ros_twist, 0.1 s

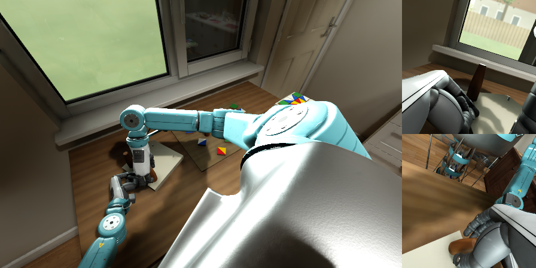R 419 -221 861, 11 -18 -98, -51 83 -21, 36, tips 16 21 124, 21 71 125, 4 72 125. L 499 -200 810, 13 -88 -46, -99 -6 -16, 0, tips 21 -44 80, 19 -39 121, 6 -43 74. Base. Head -57 47. Camera 103 -67 1383, 37 -58 -73, -84 -54 0

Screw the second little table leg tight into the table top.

right_twist: {linear: {x: 0.003, y: -0.004, z: 0.008}, angular: {x: -0.10, y: -0.12, z: 2.16}}
right_gripper: {position: 0.029}
right_thumb: {thumb_x: 0.000, thumb_y: 0.039, thumb_z: 0.000}
right_index: {index_x: 0.000, index_y: -0.036, index_z: 0.000}
right_middle: {middle_x: 0.000, middle_y: -0.035, middle_z: 0.000}
left_twist: {linear: {x: 0.000, y: 0.000, z: 0.000}, angular: {x: 0.00, y: 0.00, z: 0.00}}
left_gripper: {position: 0.000}
left_thumb: {thumb_x: 0.000, thumb_y: 0.000, thumb_z: 0.000}
left_index: {index_x: 0.000, index_y: 0.000, index_z: 0.000}
left_middle: {middle_x: 0.000, middle_y: 0.000, middle_z: 0.000}
cmd_vel: {linear: {x: 0.000, y: 0.000}, angular: {z: 0.00}}
head: {pan: 0.00, tilt: 0.00}
